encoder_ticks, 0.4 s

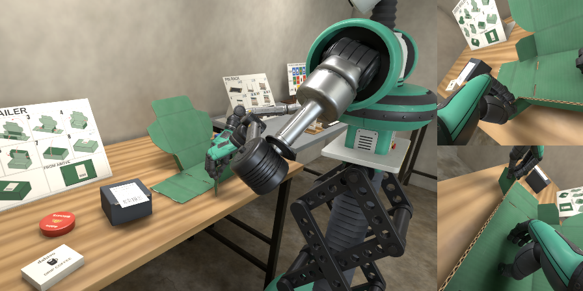R joints 45 18 -58 67 -103 61 118, 479 0 798, 1 0 -100, 0 100 0, 51, tips 15 14 124, 21 79 125, 4 80 125, -13 80 121, -28 82 110. L joints 22 45 -56 122 3 -96 96, 385 180 848, 3 -2 -100, -80 -60 -1, 0, tips 15 -39 124, 21 -51 125, 4 -51 125, -11 -49 121, -28 -49 109. Torso joints 332. Base. Camera -142 920 1308, 54 -76 -36, -80 -60 6
2559,2256,1391,2808,874,2747,3387,51,15,14,124,21,79,125,4,80,125,-13,80,121,-28,82,110,2300,2562,1406,3441,2080,960,3143,0,15,-39,124,21,-51,125,4,-51,125,-11,-49,121,-28,-49,109,332,0,0,2048

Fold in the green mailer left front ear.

2554,2248,1390,2785,877,2739,3365,49,11,17,125,21,82,125,4,80,125,-12,79,121,-28,82,110,2304,2461,1421,3386,2056,802,3269,0,20,-79,100,19,-27,112,5,-41,120,-11,-43,118,-28,-49,109,333,0,0,2048
